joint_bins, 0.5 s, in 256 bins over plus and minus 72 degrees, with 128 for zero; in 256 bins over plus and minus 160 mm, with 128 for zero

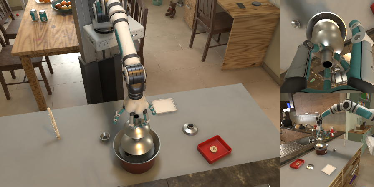R joints 15 54 58 0 65 -1, 749 -184 273, 4 -1 -100, 97 -24 4, 35, tips 0 -26 146, 90 -29 145, 15 21 146, -15 21 146, -90 -29 145. Torso joints 839. Base. Camera 1384 -542 1096, -64 38 -67, 51 86 0

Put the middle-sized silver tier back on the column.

128 132 127 127 126 129 33 128 128 128 128 128 128 128 128 128 128 128 128 128 128 128 128 128 128 128
